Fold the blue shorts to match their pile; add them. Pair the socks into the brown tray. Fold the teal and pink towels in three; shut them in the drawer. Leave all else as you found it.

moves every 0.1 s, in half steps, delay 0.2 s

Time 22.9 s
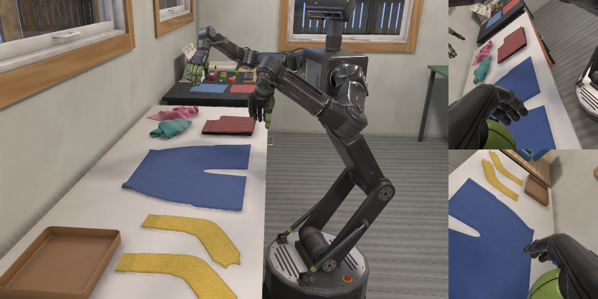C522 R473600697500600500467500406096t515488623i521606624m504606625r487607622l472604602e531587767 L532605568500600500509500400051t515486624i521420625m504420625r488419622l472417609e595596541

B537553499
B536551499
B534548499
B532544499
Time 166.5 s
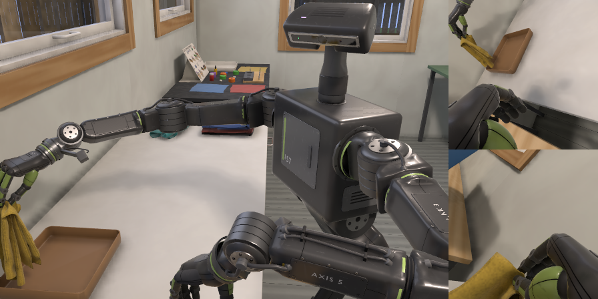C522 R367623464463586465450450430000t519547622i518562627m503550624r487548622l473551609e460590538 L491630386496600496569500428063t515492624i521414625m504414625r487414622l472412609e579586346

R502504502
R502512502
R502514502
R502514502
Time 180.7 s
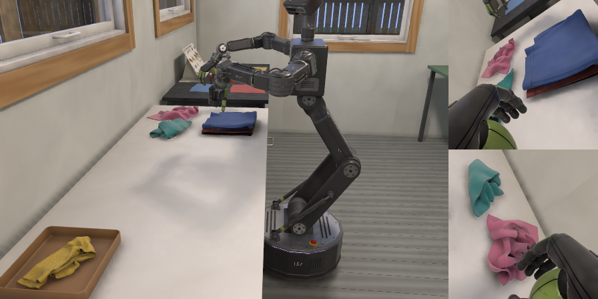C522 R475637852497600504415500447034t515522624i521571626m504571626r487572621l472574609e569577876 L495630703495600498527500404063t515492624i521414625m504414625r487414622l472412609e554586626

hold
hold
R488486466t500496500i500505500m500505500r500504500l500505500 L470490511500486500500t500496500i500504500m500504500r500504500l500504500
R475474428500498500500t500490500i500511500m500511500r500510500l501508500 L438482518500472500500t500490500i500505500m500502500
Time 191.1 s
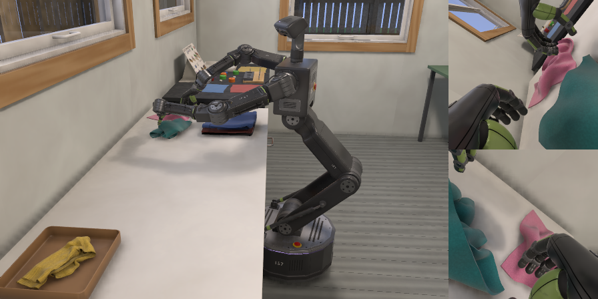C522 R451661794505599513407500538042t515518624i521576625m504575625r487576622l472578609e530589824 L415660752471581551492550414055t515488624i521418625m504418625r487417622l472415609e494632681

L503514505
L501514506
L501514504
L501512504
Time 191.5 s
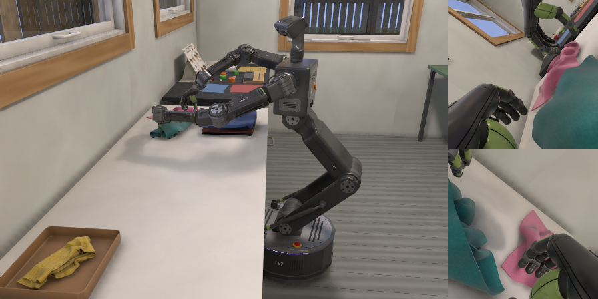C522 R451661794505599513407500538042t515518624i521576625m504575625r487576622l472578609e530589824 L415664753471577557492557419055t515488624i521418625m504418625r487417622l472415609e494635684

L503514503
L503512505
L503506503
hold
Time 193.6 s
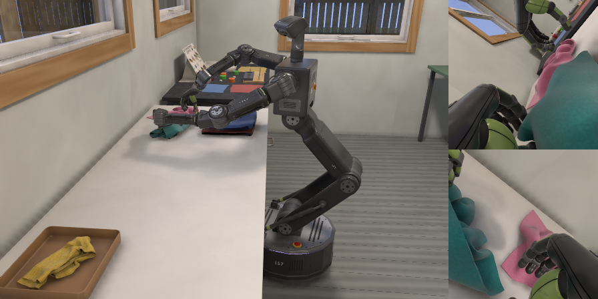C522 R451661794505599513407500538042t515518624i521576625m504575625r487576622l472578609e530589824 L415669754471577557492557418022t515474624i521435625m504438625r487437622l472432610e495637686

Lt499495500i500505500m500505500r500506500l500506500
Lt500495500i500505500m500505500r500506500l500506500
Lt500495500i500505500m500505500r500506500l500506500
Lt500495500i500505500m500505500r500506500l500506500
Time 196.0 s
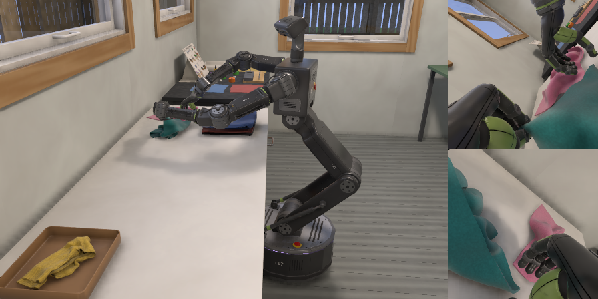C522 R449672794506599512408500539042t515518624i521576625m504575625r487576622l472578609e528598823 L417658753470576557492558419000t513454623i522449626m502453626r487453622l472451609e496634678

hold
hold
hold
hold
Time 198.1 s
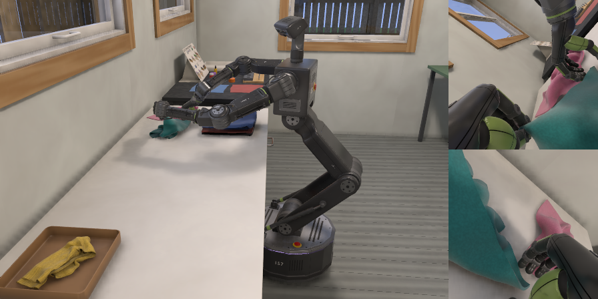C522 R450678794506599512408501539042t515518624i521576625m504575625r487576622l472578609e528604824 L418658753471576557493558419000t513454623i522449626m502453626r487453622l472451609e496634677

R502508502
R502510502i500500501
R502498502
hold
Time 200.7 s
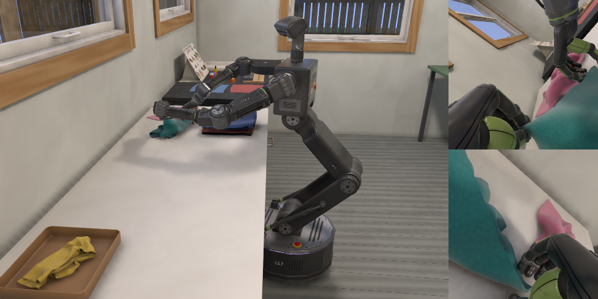C522 R450679794505599513408500539031t515524624i521571625m504568625r488570622l472572609e528606824 L418658753471576557492558419000t513454623i522449626m502453626r487453622l472451609e496634678

Rt500504500i500495500m500495500r500495500l500495500
Rt500505500i500495500m500495500r500495500l500495500
Rt500505500i500495500m500495500r500495500l500495500
Rt500505500i500495500m500495500r500495500l500495500
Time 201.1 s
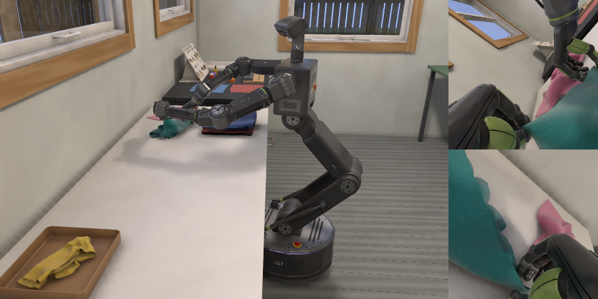C522 R450679794505599513408500539020t515529625i521565625m504562625r488563622l472565609e528606824 L418658753471576557492558419000t513454623i522449626m502453626r487453622l472451609e496634677

R504504501t500505500i500495500m500495500r500495500l500495500
Rt500505500i500495500m500494500r500495500l500494500
Rt500505500i500495500m500494500r500495500l501494500
Rt500505500i500494500m500494500r500495500l501494500
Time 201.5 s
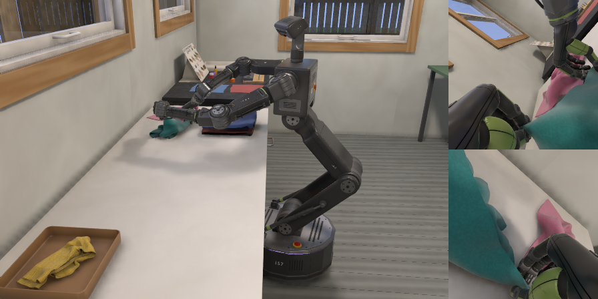C522 R450679794505599512408500539008t515535625i521559626m504556626r487557622l472559609e528606824 L418658753471576557492558419000t513454623i522449626m502453626r487453622l472451609e496634677

R504502499t499506500i500494500m500494500r500495500l500494500
Rt499507499i500493499m500495499r500495500l500495500
Rt499506499i500492498r500496500
Rt500514496m500494497
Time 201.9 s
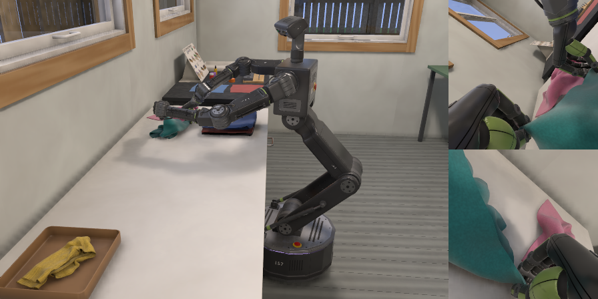C522 R449679794505599513408500539001t515537626i521555626m504551627r487551622l472551610e528606824 L418658753470576557493558419000t513454623i522449626m502453626r487453622l472451609e496634677

Rt502528489i499486494m501490495
Rt504540480i498479490m502486492
Rt504540478i498478489
hold
Rt504538479
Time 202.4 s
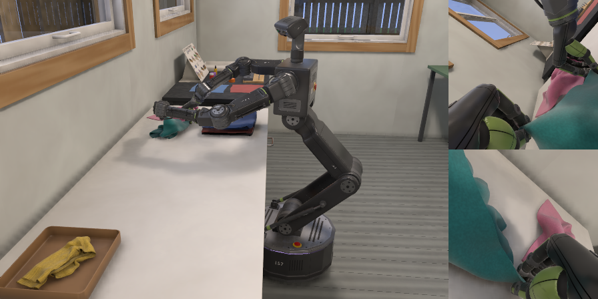C522 R450679794505599513408500539000t516539625i521553626m503550627r487547622l472549609e528606824 L418658753471576557492558419000t513454623i522449626m502453626r487453622l472451609e496634678

hold
R502504502
hold
R502502500
hold
R500502502
hold
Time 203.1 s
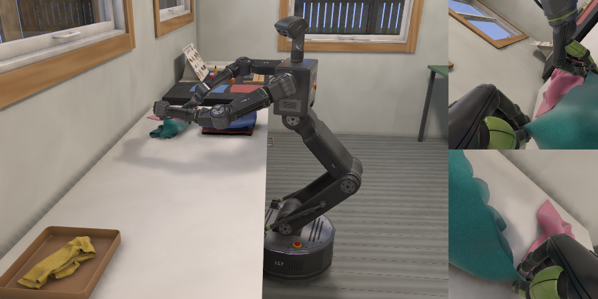C522 R449679794506599513408500539000t516541625i522554626m502548626r487547622l472549609e528606824 L418658753471576557492558419000t513454623i522449626m502453626r487453622l472451609e496634678

hold
R502504502
hold
R502502500
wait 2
R504502501
hold
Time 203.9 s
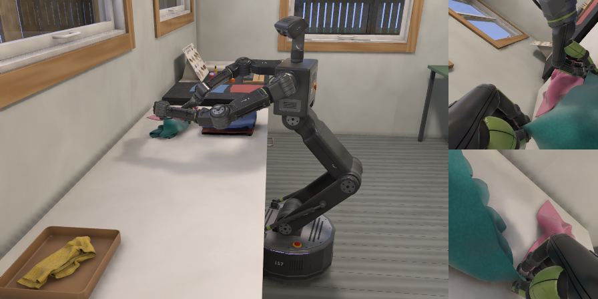C522 R449679794506599512408500539000t516541625i522554626m502548626r487547622l472549609e528606824 L418658753471576557492558419000t513454623i522449626m502453626r487453622l472451609e496634678

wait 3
R504494499 L506494499
R504488499502500500500 L507490496
R502482500 L509488494
R502478498 L509488494
R504478499 L509488496
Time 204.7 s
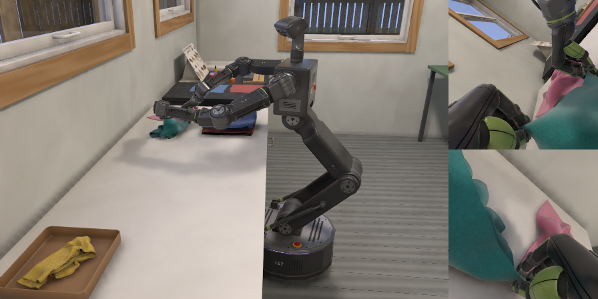C522 R449678794506599513408500539000t516541625i522554626m502548626r487547622l472549609e528605824 L418657753471576557493558419000t513454623i522449626m502453626r487453622l472451609e496634676

R504480499 L507488496498502500500
R502480500 L507490496
R502478500500498500500 L509488494500500498500
R502466500498494502500 L514480489498496498500
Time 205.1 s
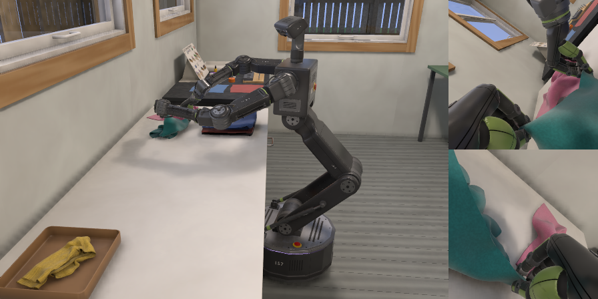C522 R449674794506599513408500539000t517541625i522554626m502548626r487547622l472549609e528603824 L420655751471577557492557418000t513454623i522449626m502453626r487453622l472451609e497634674

R502452500498488502500 L519470483493492497500
R502446500498486500500 L523464483493490497500
R504448501498488500500e507470511 L521464483495490497500
R502448502498488500500 L519466483495490497500
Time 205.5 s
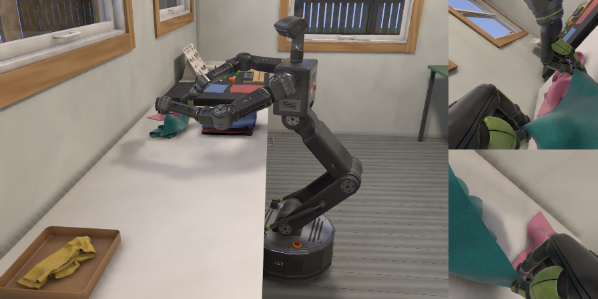C522 R449666793504599513406500533000t517541625i522554626m502548626r487547622l472549609e529600826 L422650748470579553496555416000t513454623i522449626m502453626r487453622l472451609e498632669

R502448500498486500500 L518466481493490497500
R502446500498486500500 L520466481493490497500
R502446502498488500500 L521466483493490497500
R502446502498488500500 L521466483493490495500
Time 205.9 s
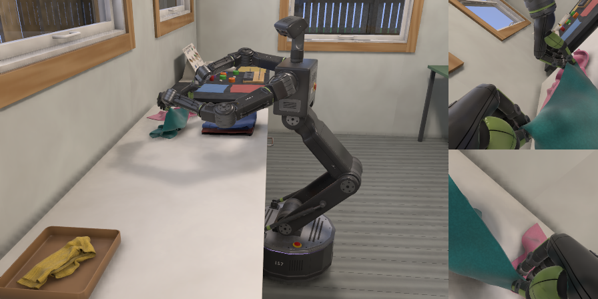C522 R449655793503599512403500523000t517541625i522554626m502548626r487547622l472549609e531593829 L426644744468582547504551414000t513454623i522449626m502453626r487453622l472451609e501627660

R502446502496486501500 L518464481493490495500
R502448500498486500500e508478506 L518466481493490497500e510470473
R502448500498488500500e507476503 L519466483493490497500e509470475
R502446500498488500500 L520464481495490497500e512476479
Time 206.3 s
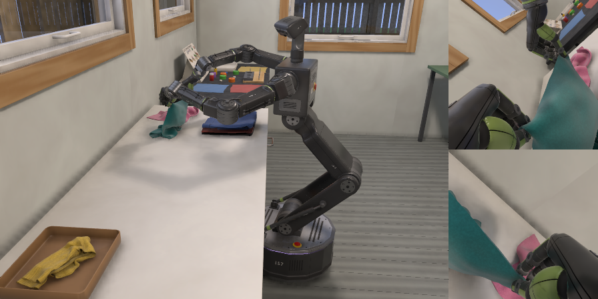C522 R448644793501599510401500513000t517541625i522554626m502548626r487547622l472549609e533589832 L430637739467585540512546412000t513453623i522449626m502453626r487453622l472451609e504621654

R502450502498488500500 L519468483495492497500e512478481
R504470501498492500500 L512480491496496499500e506486490
R503490503 L505492497498498498500
hold
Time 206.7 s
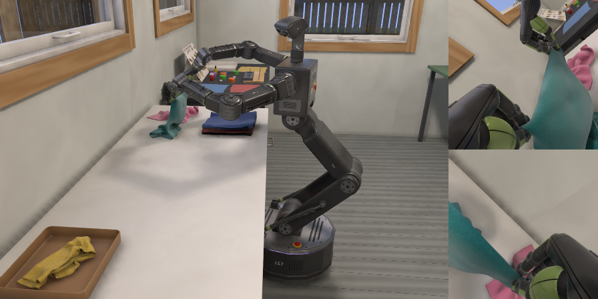C522 R448634792500600509400500505000t517541625i522554626m502547626r487547622l472549609e535584833 L433631736466587535519543412000t513453623i522449626m502453626r487453622l472451609e506615649

hold
R504472499499498504500 L505470497496502499500
R503444495497496507500 L509442494491506496500
R503432493498496509500 L511430493488506494500
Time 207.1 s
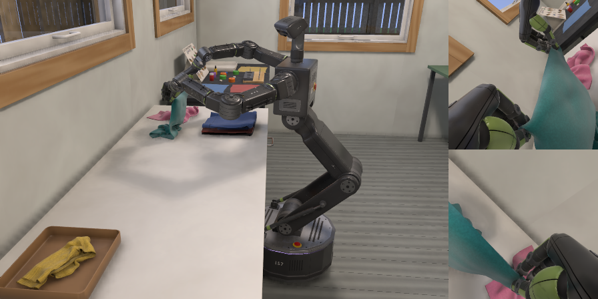C522 R448633792500600509400500504000t517541625i522554626m502547626r487547622l472549609e535584834 L433630735467588534520542411000t513453623i522449626m502453626r487453622l472451609e506615648

R501434494500496508500 L509434494488506492500
R501434496499494506500 L508436492490506492500
R501434494497494507500e508474492 L508436492490506494500
R501434494498494509500 L509436494488506494500
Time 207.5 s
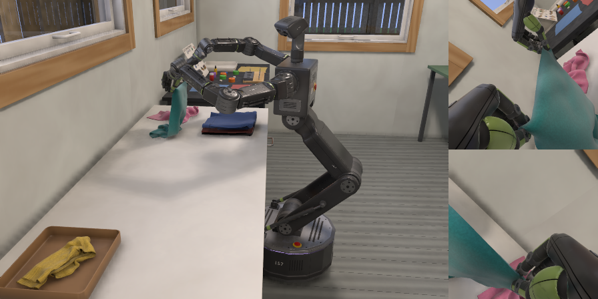C522 R448619790494599508400494500000t517542625i522554627m502547626r487547622l472549609e537579834 L435616733472592528518534408000t513453623i522449626m502453626r487453622l472451609e503609652

R503436493498494509500i497476489 L511434493488504492500
R503434493497496507500 L511434493488504492500
R500434492497496507500 L509436494488506494500
R500434492498494509500 L509436494488506494500e488448536
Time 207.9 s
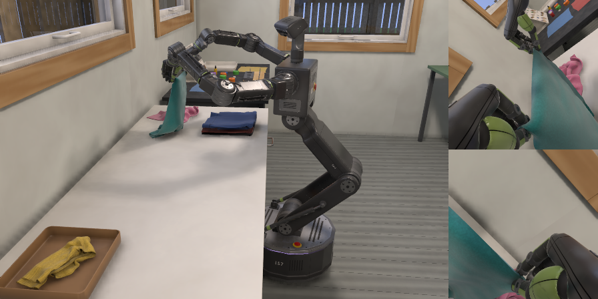C522 R447605788488599506401488496000t517542625i522555627m502547625r487547622l472549609e538574832 L437603731478595522516525405000t513453623i522449626m503455625r487453622l472451609e499602658

R501440494498494509500 L509440496490504494500
R503460497 L510460498493504497500
hold
hold
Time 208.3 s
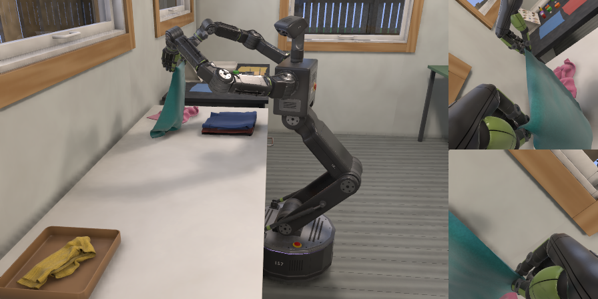C522 R446592786483598504402483492000t517542625i522555627m502547625r487547622l472549609e539570830 L439590730484597516513518402000t513452622i522449626m503455625r487453622l472451609e497592665

hold
hold
hold
R505498503
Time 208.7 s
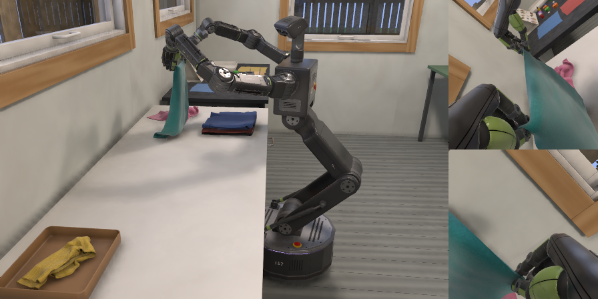C522 R446592786483598504402483492000t517542625i522555627m502547625r487547622l472549609e539569829 L439590730484597515512517402000t513452622i522449626m503455625r487453622l472451609e497591666

R505498503
hold
hold
R502494502 L502494502
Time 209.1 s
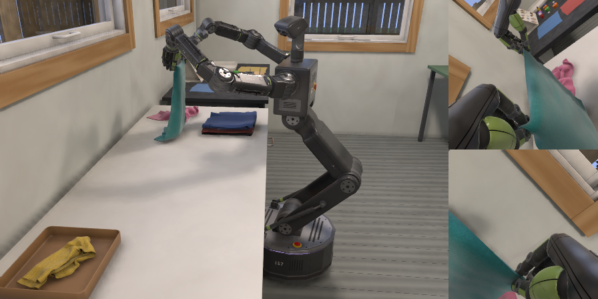C522 R446592786483598504402483492000t517542625i522555627m502547625r487547622l472549609e540569830 L439590730483597515512517402000t513452622i522449626m503455625r487453622l472451609e497591666

R504484501e501484496 L502482502e498486502
R504468501e502466498 L504468501e498470502
R505452503e500458498 L504454501500500500500e498458502
R505446503e499456494 L504446501e499452506
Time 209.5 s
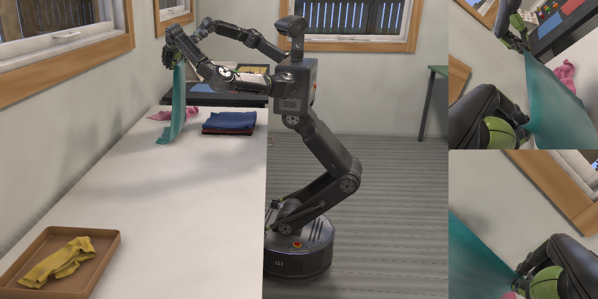C522 R446589786483598504402483492000t517542625i522555627m502547625r487547622l472549609e540568829 L439588730483597515512517402000t513452622i522449626m503455625r487453622l472451609e497589666

R502448502e498458492 L504446501e497454507
R502454502e497460495 L502452502e499458504
R502456502e498460498 L502456502e498458502
R504456501e498460498 L504454501e498456502
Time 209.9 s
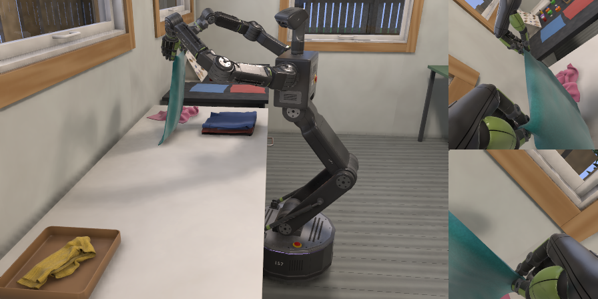C522 R446578786483598504402483492000t517542625i522555627m502547625r487547622l472549609e540558829 L439577730484598515512517402000t513452622i522449626m503455625r487453622l472451609e496579667

R505456503e498460498 L504456501e500458500
R505460503e498462498 L504460501e500460500
R504470501e498466502 L504470501e500468498
R504484501e496480501 L504484499e500482498
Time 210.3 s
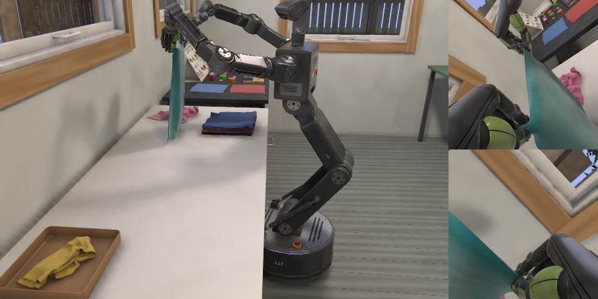C522 R446569787483598504402483492000t517542625i522555627m502547625r487547622l472549609e540549829 L439568730484597515512517402000t513452622i522449626m503455625r487453622l472451609e496570667

hold
hold
hold
hold
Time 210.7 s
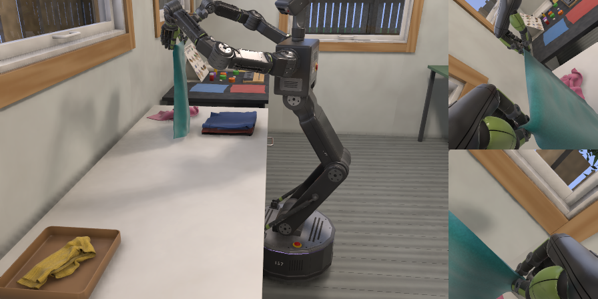C522 R446567786483598504402483492000t517542625i522555627m502547625r487547622l472549609e540544830 L439565729484598515512517402000t513452622i522449626m503455625r487453622l472451609e497566665

hold
hold
L502496502
hold
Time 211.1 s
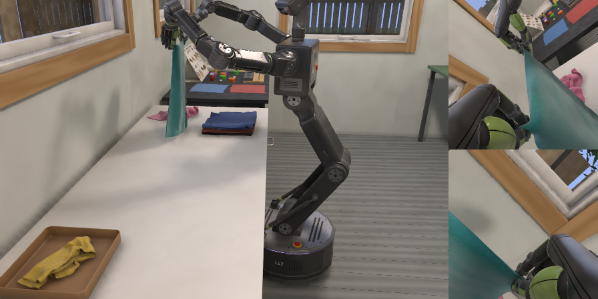C522 R446567786483598504402483492000t517542625i522555627m502547625r487547622l472549609e540544830 L439565730484598515512517402000t513452622i522449626m503455625r487453622l472451609e497566666

hold
hold
hold
hold
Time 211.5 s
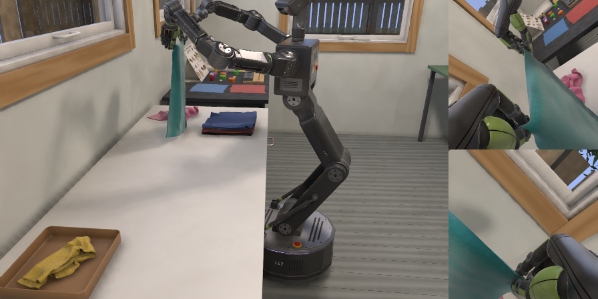C522 R446567786483598504402483492000t517542625i522555627m502547625r487547622l472549609e540544830 L439565730484598515512517402000t513452622i522449626m503455625r487453622l472451609e497565666

hold
hold
hold
hold
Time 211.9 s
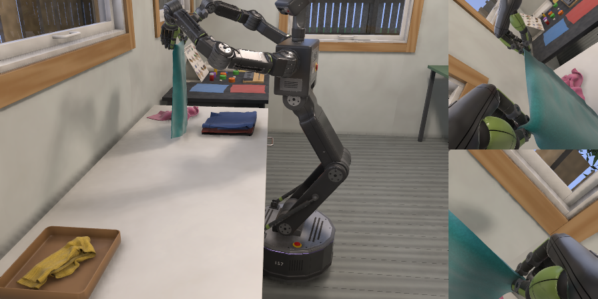C522 R446567786483598504402483492000t517542625i522555627m502547625r487547622l472549609e540544830 L439565730484597515512517402000t513452622i522449626m503455625r487453622l472451609e497565666

hold
hold
hold
hold
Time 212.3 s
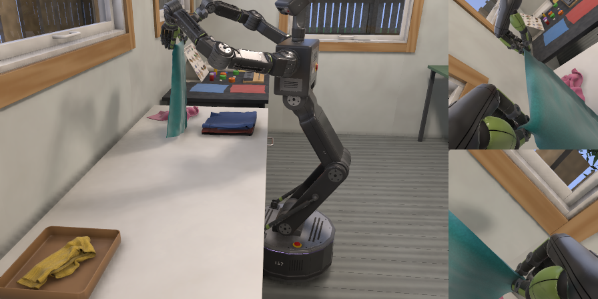C522 R446567786483598504402483492000t517542625i522555627m502547625r487547622l472549609e540544830 L439565730484598515512517402000t513452622i522449626m503455625r487453622l472451609e497565666

hold
hold
hold
hold
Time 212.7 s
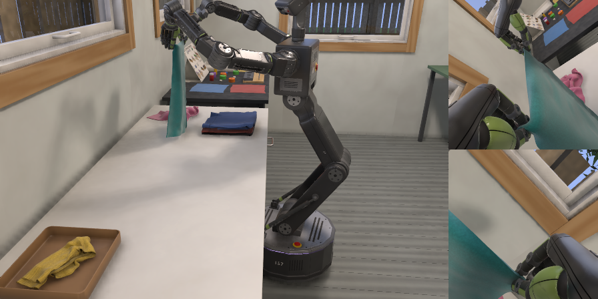C522 R446567786483598504402483492000t517542625i522555627m502547625r487547622l472549609e540544830 L439565730484598515512517402000t513452622i522449626m503455625r487453622l472451609e497565666

hold
hold
hold
hold
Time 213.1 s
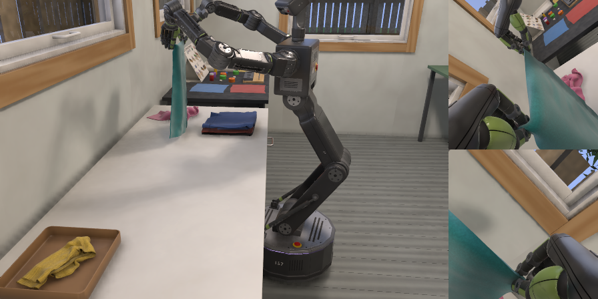C522 R446567786483598504402483492000t517542625i522555627m502547625r487547622l472549609e540544830 L439565730484598515512517402000t513452622i522449626m503455625r487453622l472451609e497565666

hold
hold
hold
hold
